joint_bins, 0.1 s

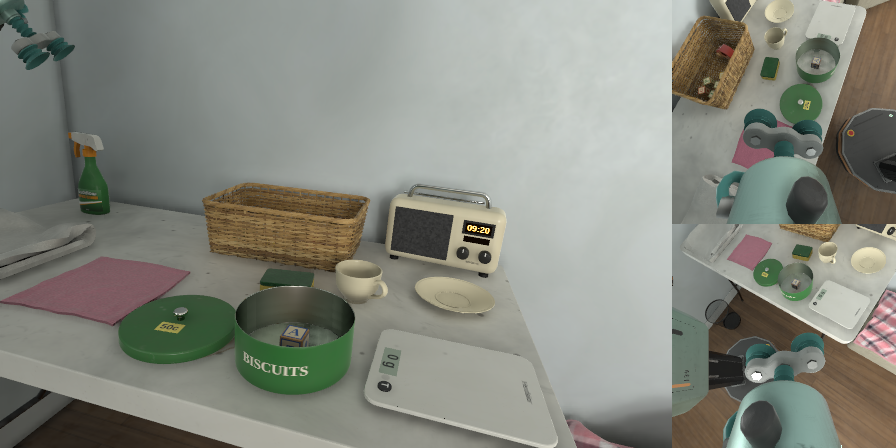R joints 144 41 68 104 34 -54 102, 462 -86 450, -2 69 -72, 100 2 -1, 40. L joints 170 5 -101 127 -77 -40 95, 251 512 380, 65 -16 -74, -54 -79 -30, 40. Torso joints 579. Camera 292 -125 349, 51 81 -29, 86 -51 8

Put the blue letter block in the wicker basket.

128 128 128 128 128 128 128 255 128 128 128 128 128 128 128 255 128
